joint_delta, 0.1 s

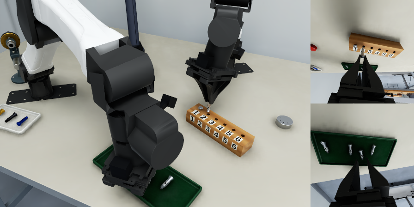R joints 26 47 56 74 87 62, 452 -59 46, 3 6 -100, 59 81 7, 24. L joints 32 -2 115 49 80 -28, 306 133 84, 16 -31 -94, 89 46 0, 11. Camera 787 -128 477, -77 19 -61, 24 97 1

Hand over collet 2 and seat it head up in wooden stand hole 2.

R500498521481504498500 L500501504496500500490
